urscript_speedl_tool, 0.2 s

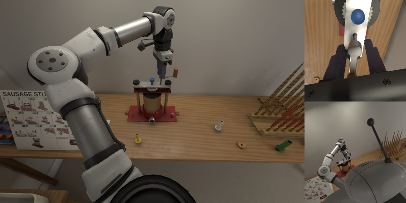R 42 322 508, 2 100 0, -31 0 95, 31. Base. Camera 615, 0 70 71, 100 0 0

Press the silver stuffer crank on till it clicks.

speedl(in_tool([0.000, 0.000, -0.024, 0.00, 0.00, 0.00]), a=5)
rq_move(182)
set_base([0.000, 0.000, 0.00])
